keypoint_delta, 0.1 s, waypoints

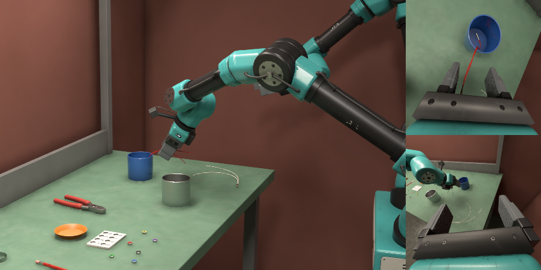R 193 376 2177, -95 28 -11, -12 -2 99, 94. L -100 548 2001, -50 83 24, 13 -20 97, 54. Camera 650, 0 24 97, 100 -2 0

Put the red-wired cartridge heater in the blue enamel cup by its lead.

L502495499
